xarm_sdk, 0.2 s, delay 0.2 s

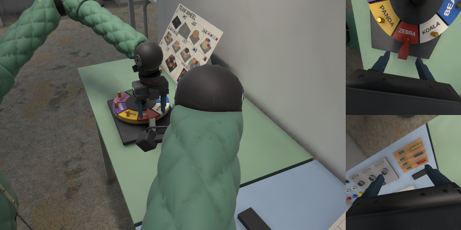R 599 -267 287, 0 0 -100, 11 99 0, 110. L 615 254 102, 0 0 -100, 100 10 0, 70. Base. Camera 474 -559 706, 21 77 -60, 97 -26 -1
right.set_servo_cartesian([598.5, -266.6, 286.5, -180.0, -0.1, 173.6])
right.set_gripper_position(850)
left.set_servo_cartesian([615.3, 254.2, 102.0, -179.9, 0.0, 95.6])
left.set_gripper_position(537)
base.move(0.0, 0.0, 0.0)

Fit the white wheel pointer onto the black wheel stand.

right.set_servo_cartesian([597.8, -267.0, 286.9, -180.0, -0.1, 173.6])
left.set_servo_cartesian([576.9, 248.7, 182.1, -179.9, 0.0, 95.6])
base.move(-0.1, 0.0, 0.0)
